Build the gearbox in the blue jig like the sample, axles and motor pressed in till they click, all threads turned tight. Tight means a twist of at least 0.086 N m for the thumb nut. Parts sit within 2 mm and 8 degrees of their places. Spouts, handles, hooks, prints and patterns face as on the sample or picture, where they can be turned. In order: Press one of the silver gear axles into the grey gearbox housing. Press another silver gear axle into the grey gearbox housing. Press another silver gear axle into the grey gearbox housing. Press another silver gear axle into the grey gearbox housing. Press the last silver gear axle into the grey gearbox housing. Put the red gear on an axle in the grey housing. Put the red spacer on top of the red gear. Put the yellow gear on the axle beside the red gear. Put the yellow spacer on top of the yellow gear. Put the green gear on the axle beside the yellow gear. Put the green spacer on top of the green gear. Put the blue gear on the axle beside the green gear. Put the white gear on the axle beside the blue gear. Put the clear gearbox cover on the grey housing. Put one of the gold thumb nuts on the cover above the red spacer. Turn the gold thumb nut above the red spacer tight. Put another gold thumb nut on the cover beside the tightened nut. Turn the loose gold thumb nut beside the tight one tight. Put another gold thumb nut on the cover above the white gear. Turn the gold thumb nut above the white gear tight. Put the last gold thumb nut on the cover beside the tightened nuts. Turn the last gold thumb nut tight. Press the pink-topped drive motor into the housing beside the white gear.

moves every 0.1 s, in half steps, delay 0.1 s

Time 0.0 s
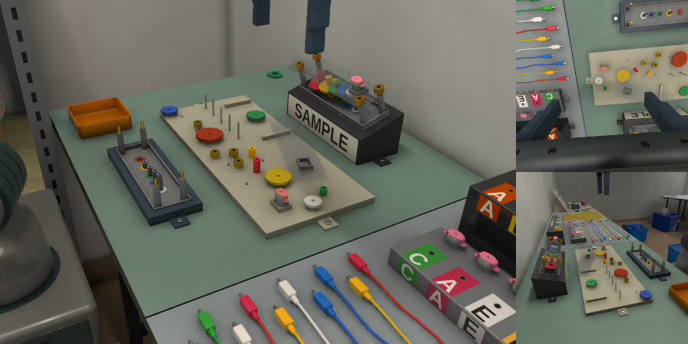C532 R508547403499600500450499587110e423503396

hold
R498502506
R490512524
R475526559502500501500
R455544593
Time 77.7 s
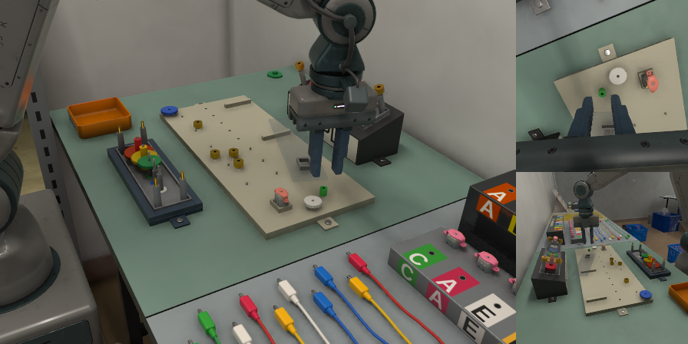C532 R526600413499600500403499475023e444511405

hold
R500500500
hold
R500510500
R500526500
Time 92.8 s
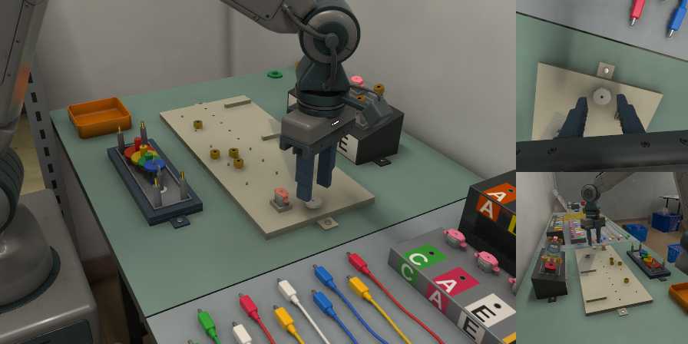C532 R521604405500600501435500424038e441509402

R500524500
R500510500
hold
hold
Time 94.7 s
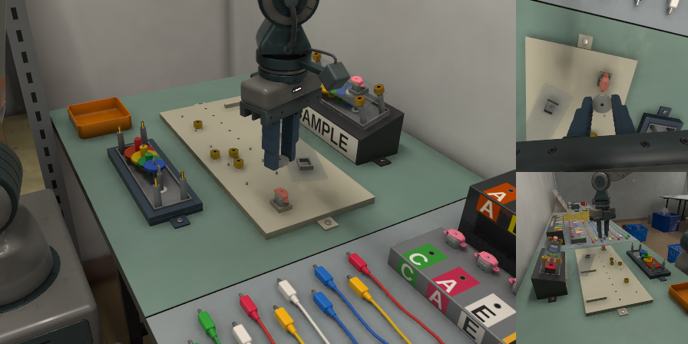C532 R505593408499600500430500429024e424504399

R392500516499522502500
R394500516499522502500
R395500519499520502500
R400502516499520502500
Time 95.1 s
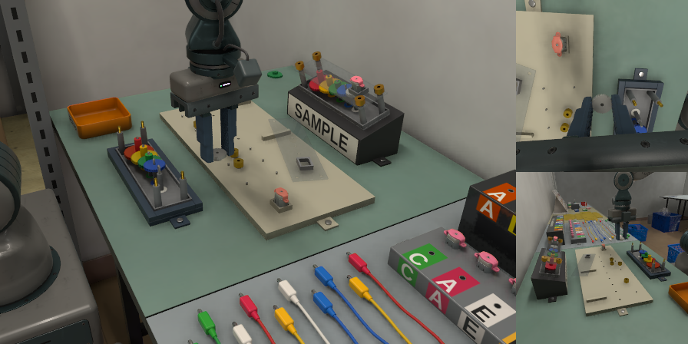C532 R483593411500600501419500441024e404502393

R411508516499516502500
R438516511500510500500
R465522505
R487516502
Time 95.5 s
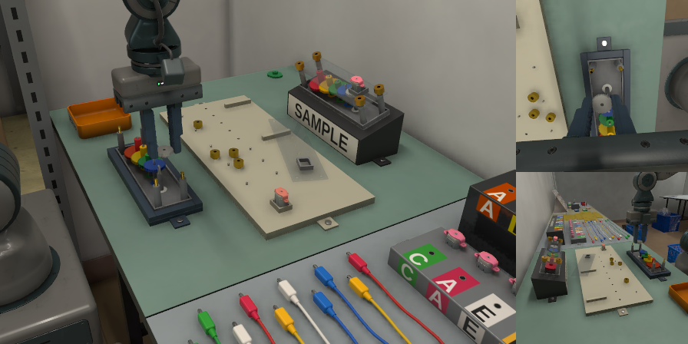C532 R465595414500600500413500450024e388503387

hold
hold
hold
hold
R500506500
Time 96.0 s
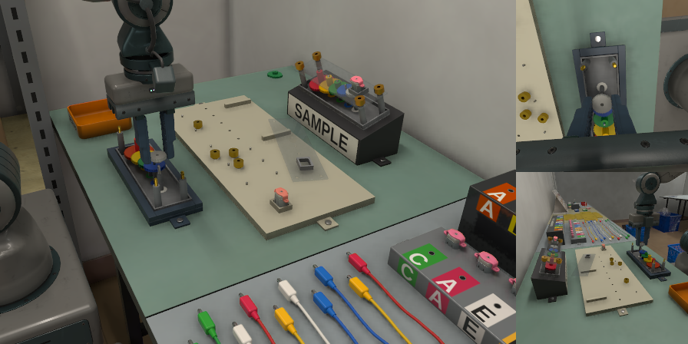C532 R463597415499600500413500450024e388504387

R501512498
R503514499
R503510499
R500506500
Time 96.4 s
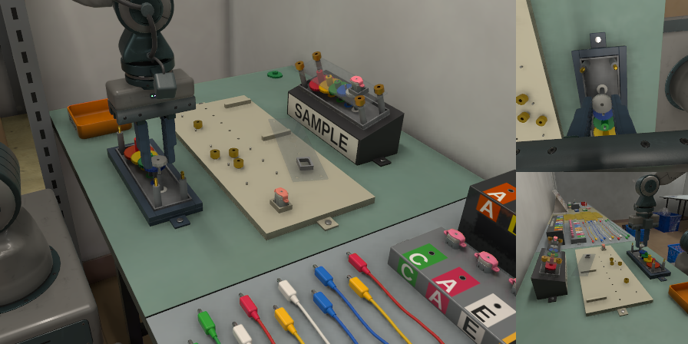C532 R464599414499600500413499450024e389503387

hold
hold
hold
R500506500
R500510500
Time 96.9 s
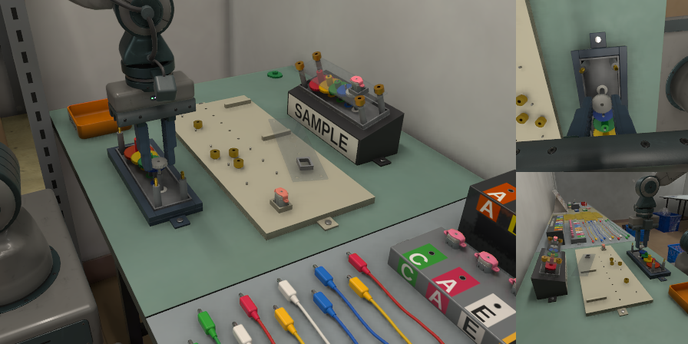C532 R463599414499600500413500450024e389503387

R500512500
R500510500
hold
R500504500502500501510
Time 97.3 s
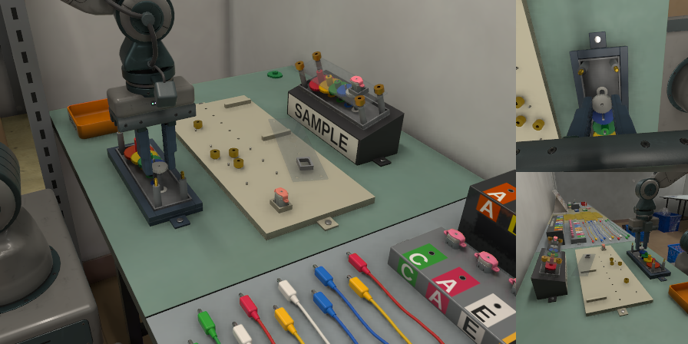C532 R463601414499600500413500451024e390503387

R500502500502500501508
hold
hold
hold
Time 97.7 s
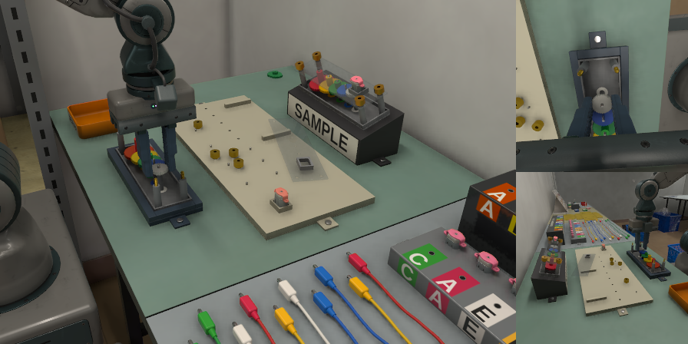C532 R463602414499600501413500451024e390503387

hold
R500496500
R500482500
R504468501
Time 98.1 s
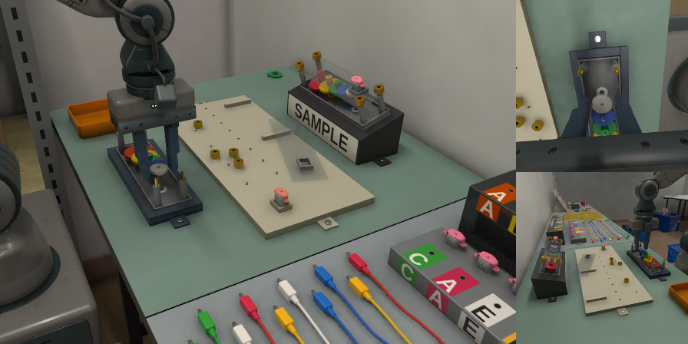C532 R463602414499600501413500451032e390503387

R520454511
R539450521500504500500
R565466533499508502500
R583486543501510503538
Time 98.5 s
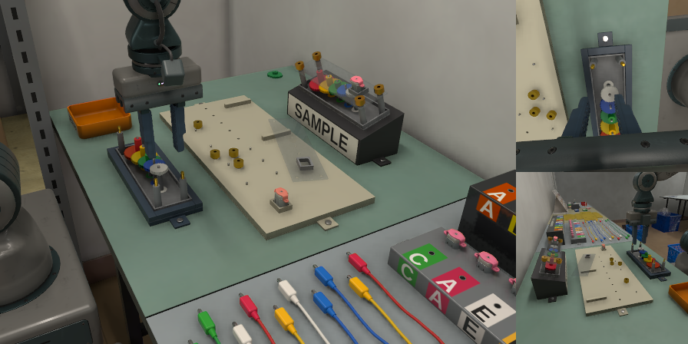C532 R467593417499600501413500451032e391503388

R594500549501512503500
R593500551502514501500
R593500551502516501500
R595500551504516501500
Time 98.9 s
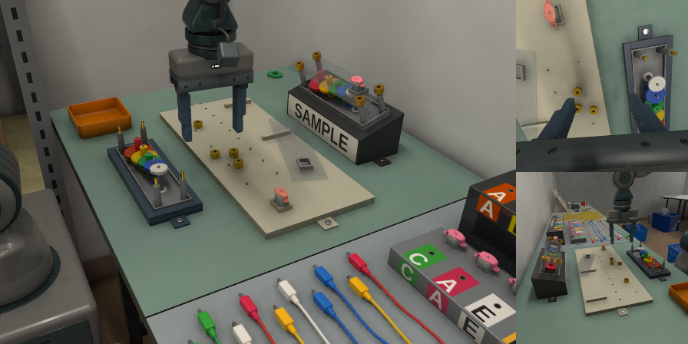C532 R485591426498600501409498459070e410502396

R594502549504516501500
R592502548504516499500
R586506545503516499500
R577510542502516501500
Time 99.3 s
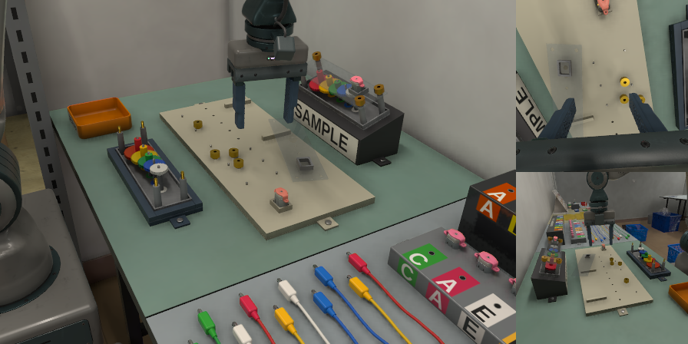C532 R505592437497600504405498470070e429505405

R553516530502514501500
R531520516502512501500
R511512506
R506504502
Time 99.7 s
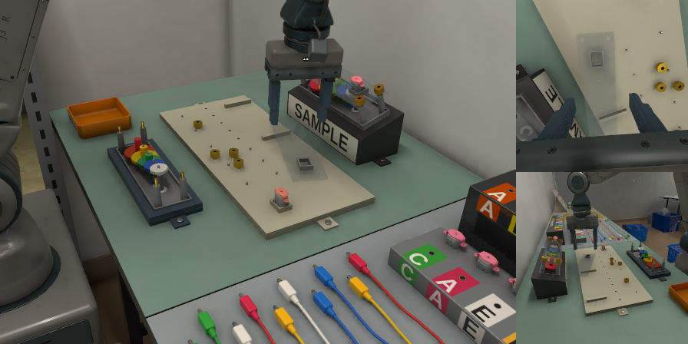C532 R516595443496600505402497480070e440510410

hold
hold
R501518498
R499536496
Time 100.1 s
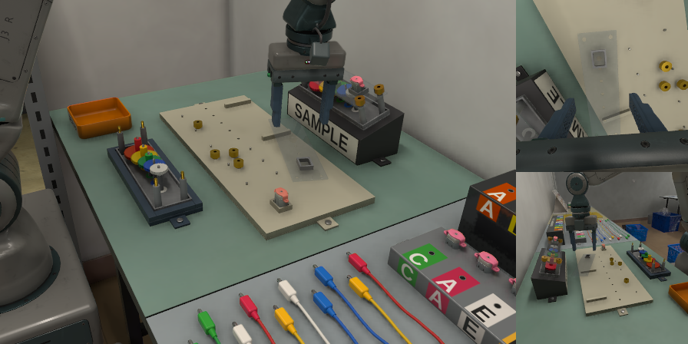C532 R517595443496600505402497480070e441510410

R499550497
R500550500
R499546502
R499540502
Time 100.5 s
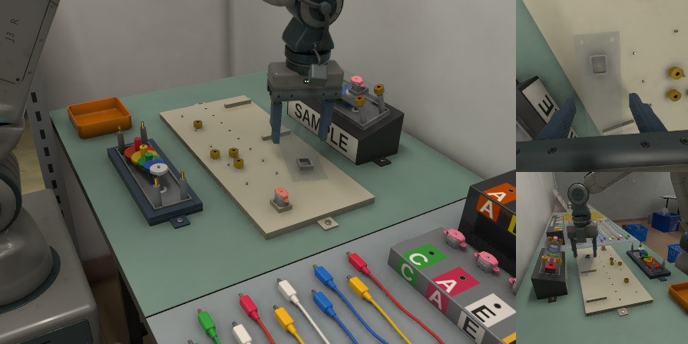C532 R517604443496600505402497480070e444511411

R497524501
R500510500
R500500500
R500500500500500500460
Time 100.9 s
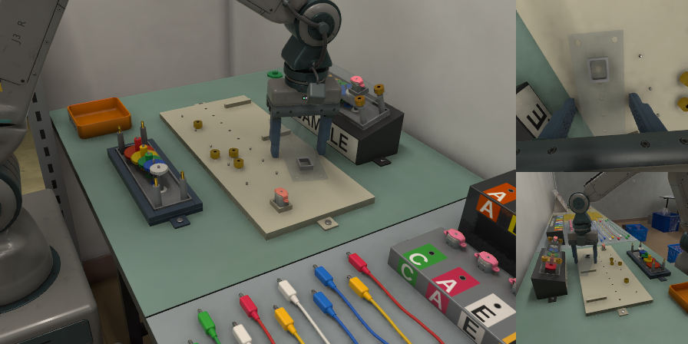C532 R517610443496600505402497480070e445512412

R500498500500500500460
R500498500500500500460
R500500500500500500490
R500500500500500500490
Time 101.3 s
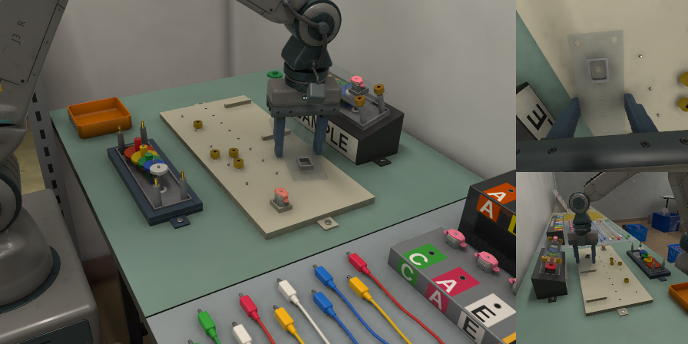C532 R517610443496600505402497480057e445512412

R500500500500500500490
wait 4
R500482500
R498460499
R490434497
R478424491
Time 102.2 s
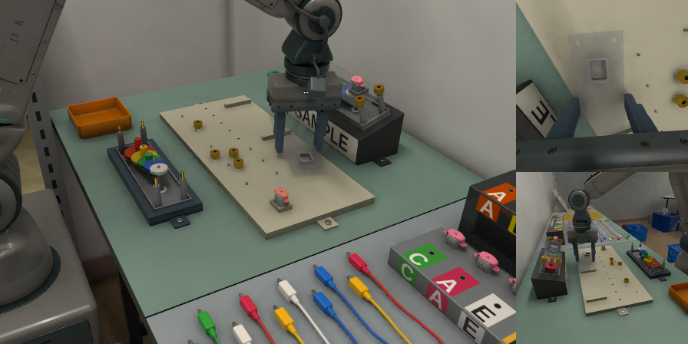C532 R517606443496600505402498480057e444512411

R448436479500494500500
R417460469498488499500
R401482462499484497500
R395492460498482499500
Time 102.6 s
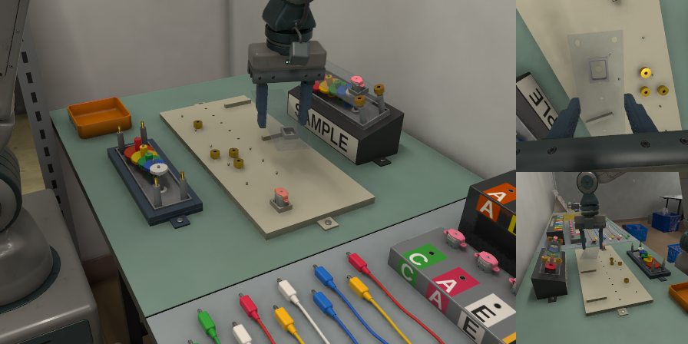C532 R507594439497600505403498477057e432506406

R393498459496482499500
R395500460496480499500
R395500460496480499500
R395500460496480499500
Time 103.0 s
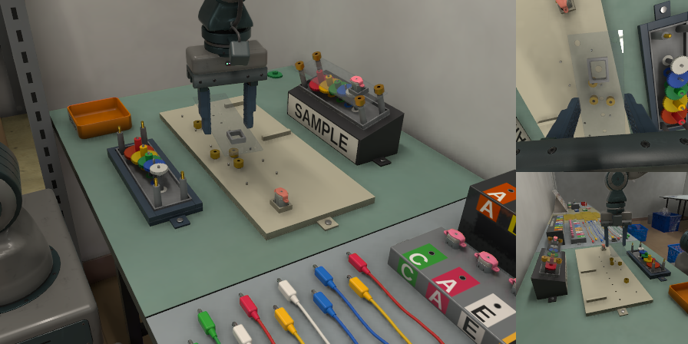C532 R485593431498600503407500464057e411502397

R399502461496482499500
R410506465498484499500
R436514475
R461520485499496502500
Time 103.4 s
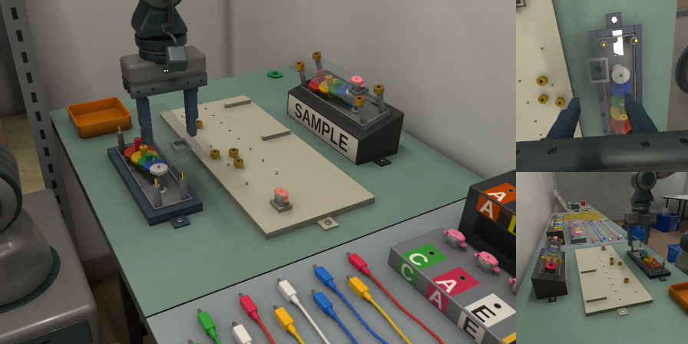C532 R465593423500600501412500452057e391503387

R483516494
hold
hold
hold
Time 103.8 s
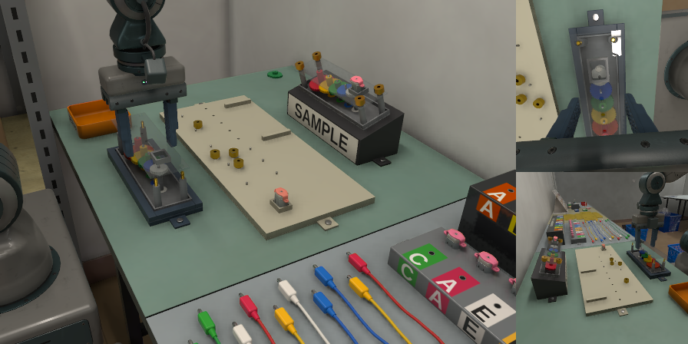C532 R459596421499600501413499450057e387504385

hold
R502506501
R502514501
R500516500
R500512500
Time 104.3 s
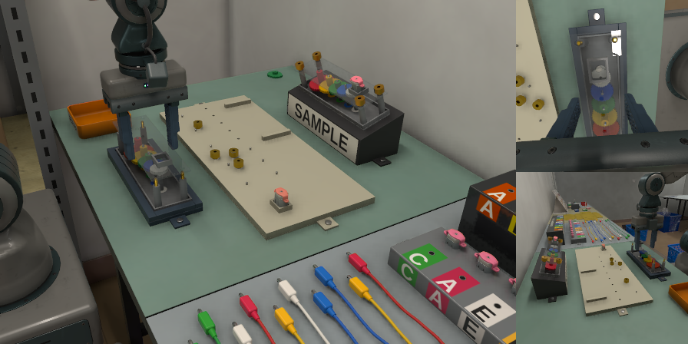C532 R460598421499600501413499450057e388504386

R500506500
hold
hold
R500506500
R500512500
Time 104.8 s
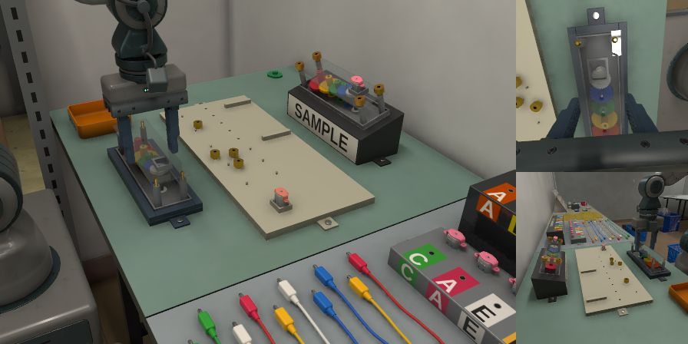C532 R460599421499600501413499450057e388503386

R501512498
R501506498500500500510
R500502500500500500509
hold
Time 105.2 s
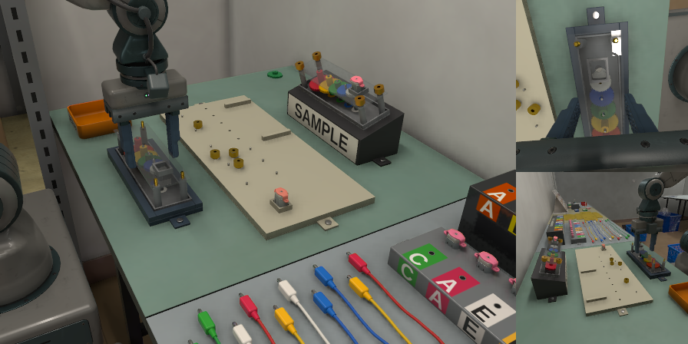C532 R460601421499600500413499450066e389503387

hold
R500496500
R500484500
R501470503
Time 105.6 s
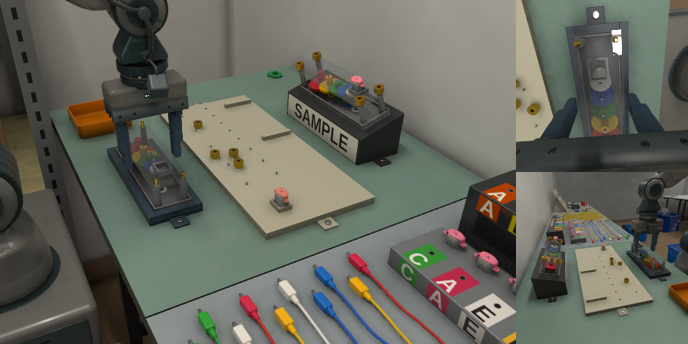C532 R460601421499600501413499450066e389503387

R507460523500502500500
R514460549500506500500
R520476576500510500500
R524492590500514500462
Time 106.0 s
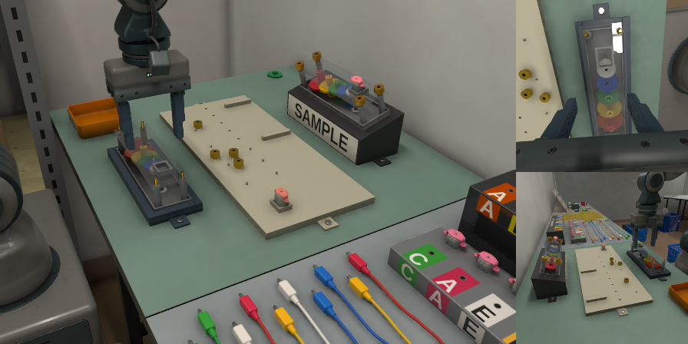C532 R461594426499600501412499452066e390503387

R527504599500518500500
R527506599500520500500
R525506598500520500500
R526508596500520500500
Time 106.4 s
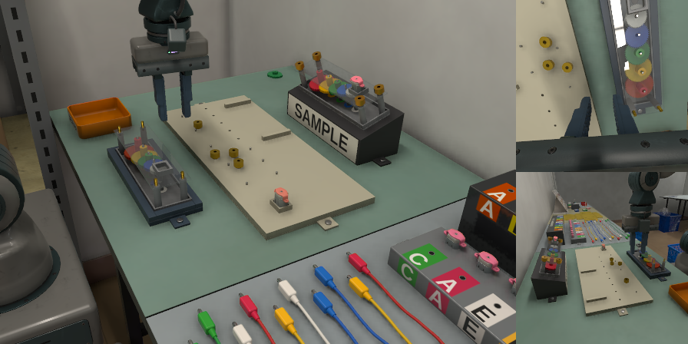C532 R466593445499600500407499463028e403502395

R522516587502518501500
R518522573502518501500
R513528546503518499500
R507528523501516498500
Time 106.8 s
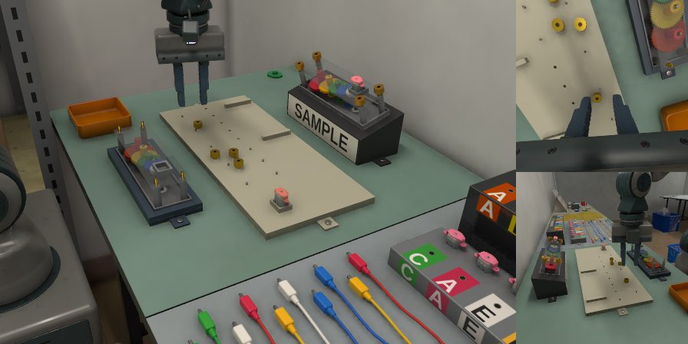C532 R471596463499600500403498476028e416503405

R502518507
hold
hold
hold
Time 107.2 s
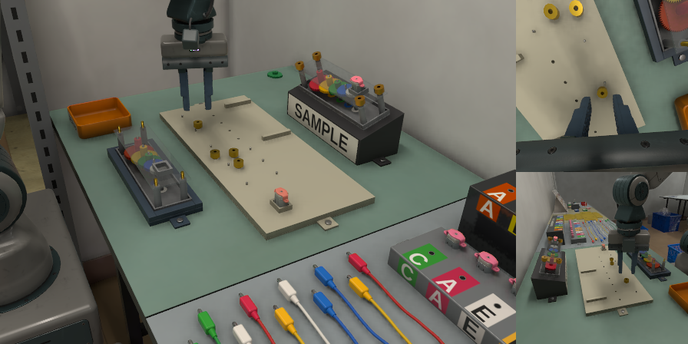C532 R472600466499600500401499483028e420504407

R500516500
R500532500
R500542500
R500536500
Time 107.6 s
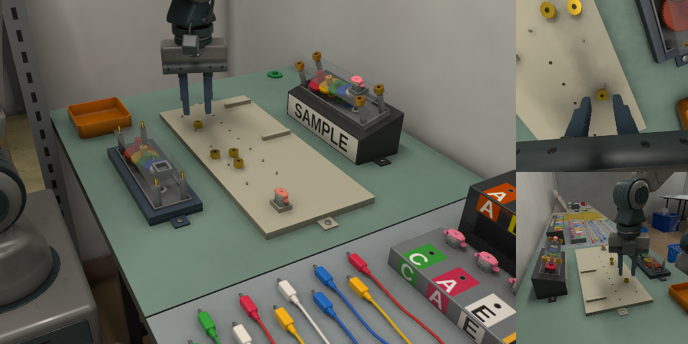C532 R472603466499600500401499483028e421504408

R500524500
hold
hold
hold
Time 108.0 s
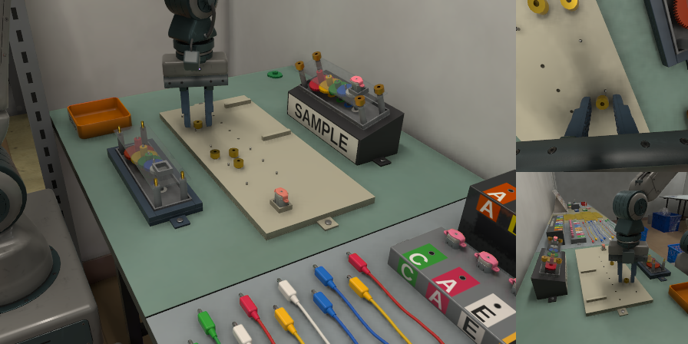C532 R472609466499600500401499483028e423504410

R500500500500500500492
hold
hold
R501500498500500500492
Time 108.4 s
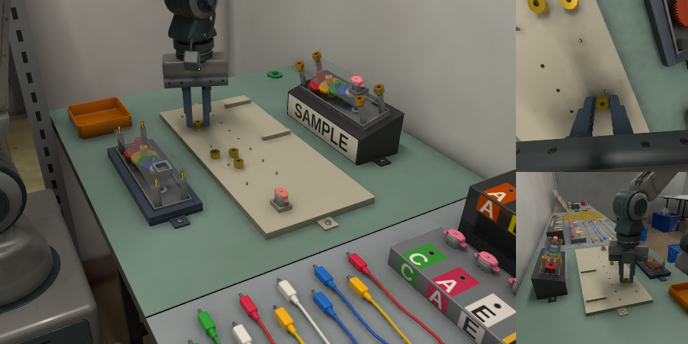C532 R472609466499600500401499483020e423504410

hold
R500500500500500500493
hold
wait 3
R500484500
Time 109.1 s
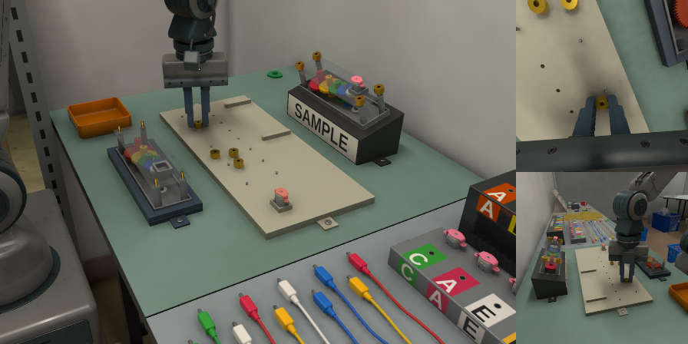C532 R472609466499600500401499483016e423504410

R499464497
R494438494
R487426489500496500500
R475434479500476500500
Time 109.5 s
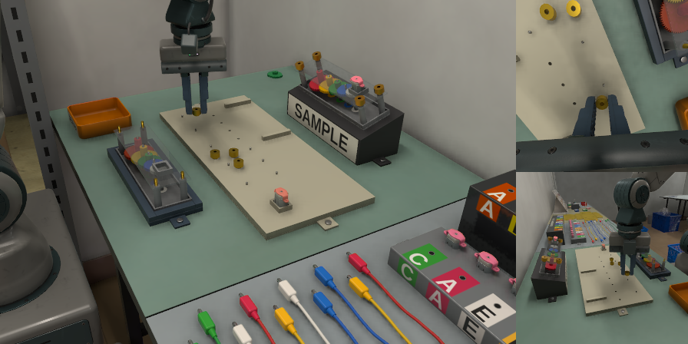C532 R471600466499600500401499483016e420504407

R466454470500450500500
R459476466499428502500
R457488463499414502500
R457496463500404500500
